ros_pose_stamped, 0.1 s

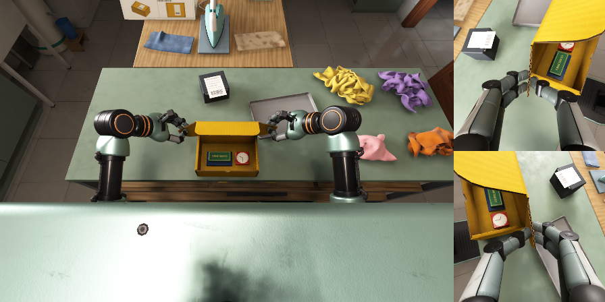R 463 -148 1035, 37 52 -77, 93 -23 29, 0, tips 0 -4 144, 12 10 146, -12 11 146. L 458 146 1034, 39 -51 -77, -91 -36 -22, 0, tips 0 8 145, 12 -7 146, -12 -7 147. Base. Head 0 66. Camera 114 0 1627, 41 0 -91, 0 -100 0
right_pose: {position: {x: 0.4633, y: -0.1480, z: 1.0354}, orientation: {x: -0.713, y: -0.613, z: -0.330, w: 0.084}}
right_gripper: {position: 0.0000}
right_thumb: {thumb_x: 0.0000, thumb_y: -0.0044, thumb_z: 0.1444}
right_index: {index_x: 0.0115, index_y: 0.0097, index_z: 0.1461}
right_middle: {middle_x: -0.0115, middle_y: 0.0114, middle_z: 0.1456}
left_pose: {position: {x: 0.4579, y: 0.1462, z: 1.0336}, orientation: {x: 0.757, y: -0.557, z: 0.327, w: 0.098}}
left_gripper: {position: 0.0000}
left_thumb: {thumb_x: 0.0000, thumb_y: 0.0076, thumb_z: 0.1448}
left_index: {index_x: 0.0115, index_y: -0.0072, index_z: 0.1460}
left_middle: {middle_x: -0.0115, middle_y: -0.0071, middle_z: 0.1466}
base: {forward: 0.0000, left: 0.0000, turn_left: 0.000}
head: {pan: 0.002, tilt: 1.150}

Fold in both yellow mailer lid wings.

right_pose: {position: {x: 0.4484, y: -0.1442, z: 1.0328}, orientation: {x: -0.782, y: -0.518, z: -0.332, w: 0.101}}
right_gripper: {position: 0.0004}
right_thumb: {thumb_x: 0.0000, thumb_y: 0.0090, thumb_z: 0.1375}
right_index: {index_x: 0.0115, index_y: -0.0021, index_z: 0.1409}
right_middle: {middle_x: -0.0115, middle_y: 0.0018, middle_z: 0.1419}
left_pose: {position: {x: 0.4449, y: 0.1411, z: 1.0310}, orientation: {x: 0.810, y: -0.470, z: 0.328, w: 0.124}}
left_gripper: {position: 0.0005}
left_thumb: {thumb_x: 0.0000, thumb_y: -0.0061, thumb_z: 0.1378}
left_index: {index_x: 0.0115, index_y: 0.0032, index_z: 0.1417}
left_middle: {middle_x: -0.0115, middle_y: 0.0055, middle_z: 0.1410}
head: {pan: 0.004, tilt: 1.150}
